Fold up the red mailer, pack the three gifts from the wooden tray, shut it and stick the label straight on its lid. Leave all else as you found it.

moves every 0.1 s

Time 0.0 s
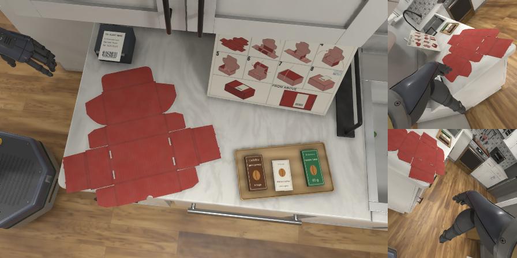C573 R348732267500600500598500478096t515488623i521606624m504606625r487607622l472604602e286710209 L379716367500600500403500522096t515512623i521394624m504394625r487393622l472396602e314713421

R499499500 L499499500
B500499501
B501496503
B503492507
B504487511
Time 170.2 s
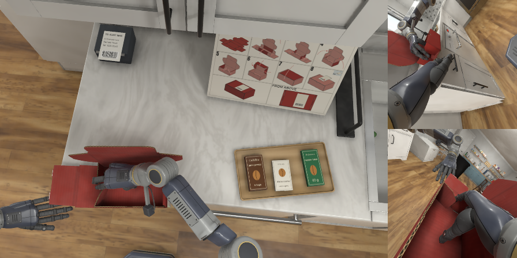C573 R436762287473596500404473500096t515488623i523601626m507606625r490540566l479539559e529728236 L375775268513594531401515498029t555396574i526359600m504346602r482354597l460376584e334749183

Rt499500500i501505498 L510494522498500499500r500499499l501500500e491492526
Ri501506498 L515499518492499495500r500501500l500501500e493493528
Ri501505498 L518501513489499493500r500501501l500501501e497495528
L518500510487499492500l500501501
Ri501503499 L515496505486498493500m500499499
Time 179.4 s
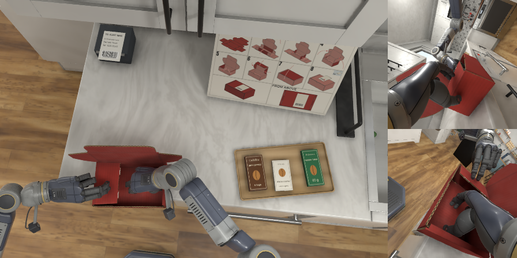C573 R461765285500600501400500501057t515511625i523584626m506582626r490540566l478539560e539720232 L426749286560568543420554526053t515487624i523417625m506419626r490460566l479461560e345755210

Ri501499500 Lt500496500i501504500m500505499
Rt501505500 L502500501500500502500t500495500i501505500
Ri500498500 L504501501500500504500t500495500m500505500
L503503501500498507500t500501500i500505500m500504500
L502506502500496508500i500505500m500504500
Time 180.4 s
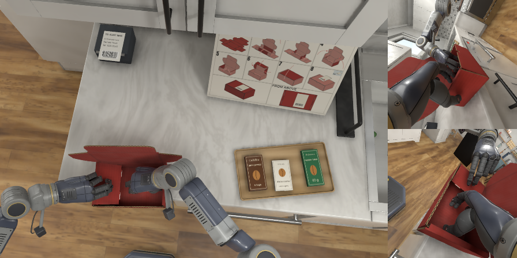C573 R461765285500600501400500501055t515512625i524580625m506582625r490540566l478539560e539720232 L427753288535580548406532514045t515486624i524421625m506431625r490460566l479461560e340749215

L499506501499495508500t500492499i499504500m500503499
L498506502500496507500r500500498l500500499
Ri500502501m499501501 L497505502500497506500l500499498
L496505502500498504500r500500498
L495504501r500500498
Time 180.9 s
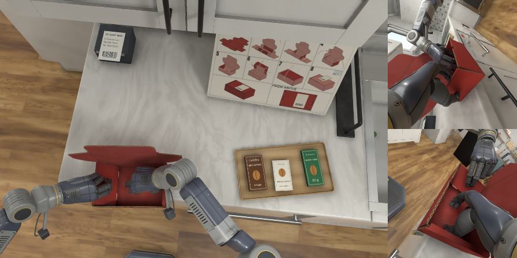C573 R461765285499600500400499501054t515513624i523580625m506583625r490540566l478539560e539720232 L425756288524583549403523509036t515478623i523424625m506431625r490460564l478460558e338745217

L494504501500501497500l501500499
Rt500503501 L493503500500503493500
Ri500503500m500500501 L493502500500505491500t500496500i500504499m500506499
Rt500502501 L493502500500506491500t500495500m500508499
Ri500503500 L494501500500505492500t501494499i500505499m500509498l500500499
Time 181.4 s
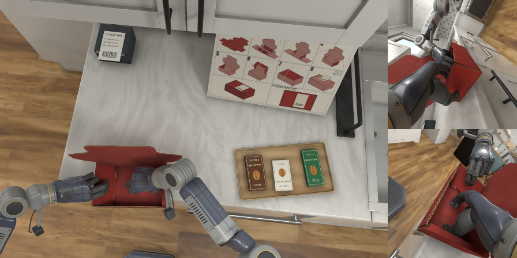C573 R461765285500600500400500501055t515513624i524583625m506583625r490540566l478539560e539720232 L423757288539579547408535516031t515474623i523426625m506431626r490460563l479460557e340750212

L496501500501503493500t501494499i500506500m500510498r500499499
Rt500501500i500499500m500500501 L497500500t500493499i500506500m500510497
L497499501500501499500t500493499i500506500m500511497
L498499501t500493499i500506499m499511497r500500499l500500499
Rm500500501 Lt501493498i499507498m499512496
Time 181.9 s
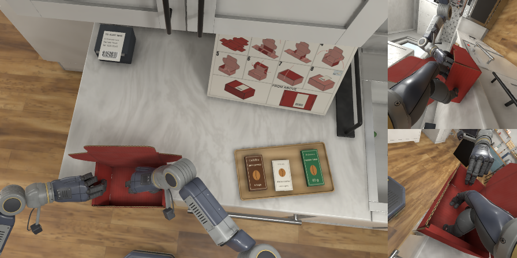C573 R461765285500600501400500501055t515512624i524583625m506582625r490540566l478539560e539720232 L423757288543577546410539519017t516466622i523433625m506436626r490459562l478460556e341752211

Rt499501500i500499500 Lt501492498i499507499m499512496r500500499
Lt501491497m500512496
Ri500499500 L498499500500499500500t501490497i500506499r500500499
Ri500498500 L499500501500499506500t501488496i500507498m499514495r500499498l501499499e492489507
L500500501500500513500t501486496i499508498l501499498
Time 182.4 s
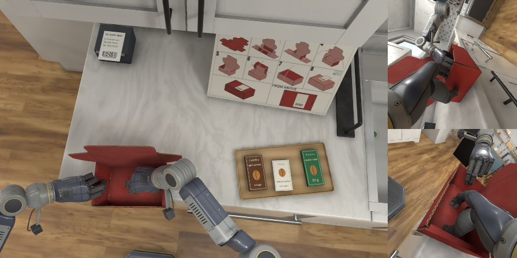C573 R461765285500600501400500501055t515512624i524582625m506582625r490540566l478539560e539720232 L423757288538580546407533519014t516465622i523435625m507438626r490459560l479460555e340750212

Rt499501501 L500501500500500516500t501485495i499508498m499515494r500499498
L500502500500500516500t501484494r500499498l500499498
Ri501499500m501501501 L500503501500500514500r500499498
Rt499500500i500501500 L500504501500500512500m499513495r499499498l500499498
L499504501500500508500t500485494m499512495
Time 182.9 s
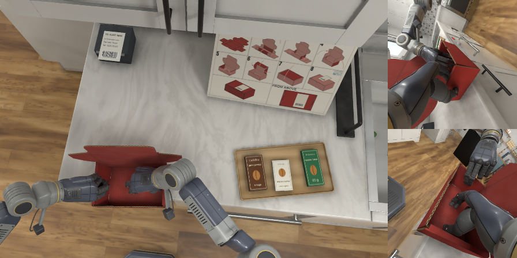C573 R461765285500600501400500501054t515513625i524581625m506582625r490540566l478539560e539720232 L424756288518586547402510519013t517466623i523436625m507440625r490457557l478458552e336739223

Rt499499500 Lt499485495m499511496r500500498
Li500506499
hold
Lt499481492i499508498m499512495
Lt500474488i499512496m499516493
Lt500473488i499513496r500500501
Rt498499500 Lt500473487i499513496m499517492
Rt498498500 Lt500472487i498513496
L497505500499500498500t500471486i498514496m498518492
L496505500499500494500t500470485i498514495m497519491
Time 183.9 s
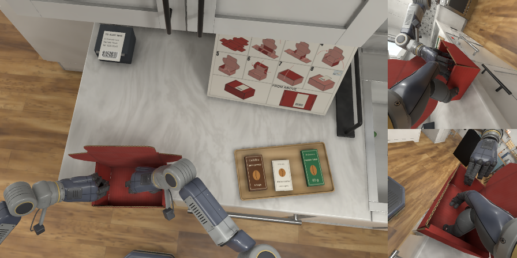C573 R461765285500600501400500501055t515512625i524582625m506582625r490540566l478539560e539720232 L424756288519586548402511519013t518465623i523436625m509440625r490457557l478458551e336739223

L496505500499500492500e501512486
L496504500499500492500t500469484i498515495m496520490r499499499
L496504500499500492500
Rm501501500 L496503500499500491500
L497502500499500491500i498517494m497522489
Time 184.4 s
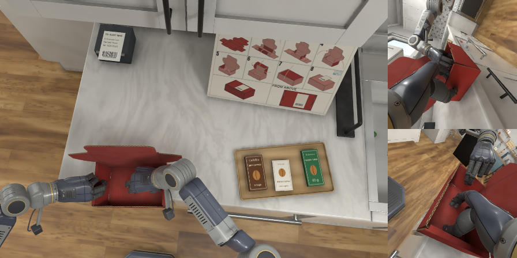C573 R461765285500600501400500501055t515512624i524582625m506581625r490540566l478539560e539720232 L423757288533582547406527518012t516463622i523435625m508438626r490457556l478458551e337746216

L497502501500500491500
Rt498498500m500502501 L497501501500500491500
L497500501500500491500t504472486m503523488
L498500502500500494500
Li498518493m503525486
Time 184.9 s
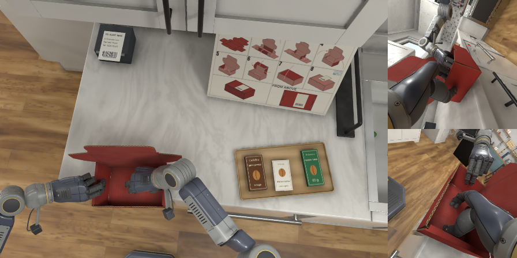C573 R461765285500600500400500501055t515512624i523582625m507582625r490540566l478539560e539720232 L423757288544577547410540518011t516462621i524435625m507437627r490457556l478458551e341752210

hold
L499501499
Ri501500500
Rt498498500
L500500500500500500500
hold
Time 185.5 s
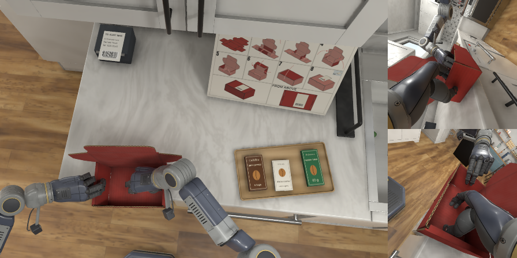C573 R461765285500600500400500501055t515512624i524582625m507581625r490540566l478539560e539720232 L423757288544577547410540518011t516462622i524435625m506437627r490457556l478458551e341752210

Ri500501500
Rm499503501
L500500500500500500500
hold
Rt498498500 Lt501473487
Rm500503501
Lt501474488i498517494m499524487
Lt500487495i499508498m500512495
Lt500500499i500499500m501500500
Lt500501500i500498500m500498500
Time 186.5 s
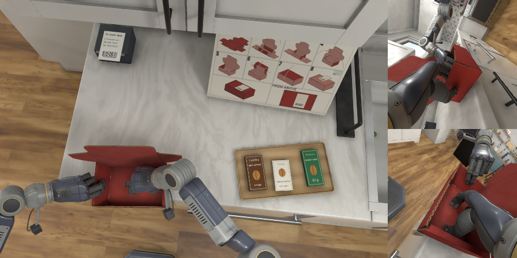C573 R461765285500600500400500501055t515512624i524582625m506582625r490540566l478539560e539720232 L423757288543577547410540518014t516464622i524433626m507436628r490457556l478458551e341752210

Lt500503500i500497500m500497500
Lt500504500i500497499m499497499
Lt500507501i500496499m500493498r500502502l500501502
Rm500504501 Lt499508502i499496500m500495498r500501503l501502503
Rt498498501 Lt499507502m500497498r500502507l501502506
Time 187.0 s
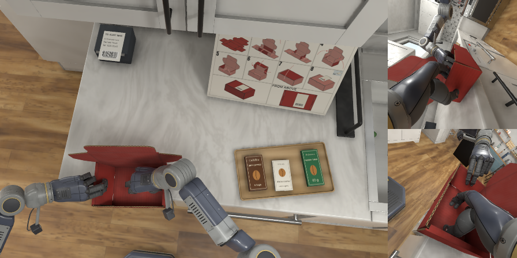C573 R461765285500600500400500501055t515512624i524582625m506582625r490540566l478539560e539720232 L423757288544577547410540518030t515472623i524425625m506428626r490458559l478460553e341752210

L501501499500498503500m500501499l500500504
L504503500499495509500i500501500m500502500r500501503l500500503
L505504501499493514500t500501501r500500502l500500502
Rm501504501 L506503501499492516500t500501501i501502500m501503500r500500502
Rt499497500i500500501 L507503500499491516500
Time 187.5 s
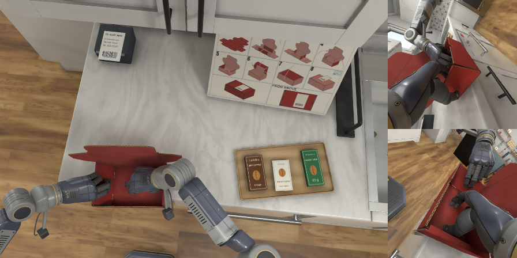C573 R461765285500600500400500501055t515512625i524582625m506582625r490540566l478539560e539720232 L424758288521585549402520507033t515475625i524425626m506430626r490459564l478460558e338746216

L507503501500491515500i500503499r500500502l500500501
L505503501500494511500
Ri499500500m500503501 Le499492509
L500500500500499501500i500501500l501501501
Ri499500499 Lm499501500
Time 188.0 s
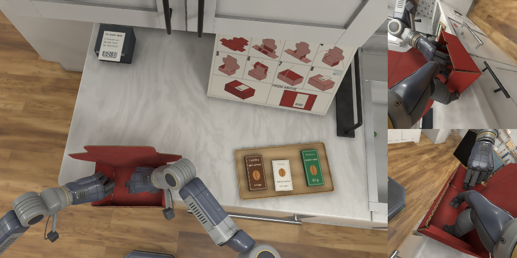C573 R460765285500600500400500501056t515512625i524582626m506583625r490540566l478539560e539720232 L425759289506586550400507500032t515476625i524427625m507431626r490459566l478461559e337740224

hold
Lt500498500i500499501
L499500500t500494500
Ri501500500m500502501 L498500500i500499500
L498500500500500499500t500494500
L498499500500500498500t500495500
